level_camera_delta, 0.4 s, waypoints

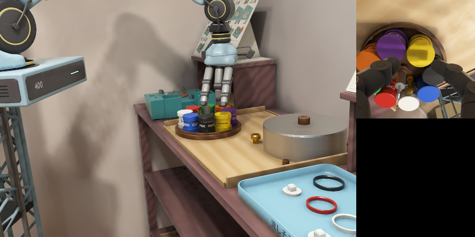R 127 271 1231, 0 100 0, -34 0 -94, 45, tips 0 -35 176, 30 123 159, 0 33 178, -30 125 157. Camera 402, -2 26 97, 100 7 0

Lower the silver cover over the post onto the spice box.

R562488441500447499503t500498500i500502498m500501500r500500500
